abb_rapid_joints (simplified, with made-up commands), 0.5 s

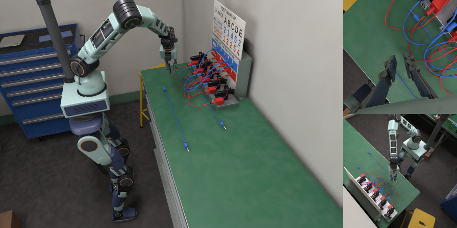R joints 37 45 63 115 -47 37 -14, 491 162 986, 13 26 -96, 91 -42 1, 21. Torso joints 427. Base. Camera 203 -1167 1772, 15 75 -64, 97 -24 -6
MoveAbsJ [36.8,45.4,63.2,115.4,-47.5,37.2,-13.8], v10, fine, tool0;
g_MoveTo 20.7;
Set_torso [427.4];
Set_base [0.0,0.0,0.0];

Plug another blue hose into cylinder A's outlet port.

MoveAbsJ [41.6,53.0,62.5,122.8,-55.4,35.6,-30.6], v200, fine, tool0;
Set_base [-0.1,0.0,0.0];
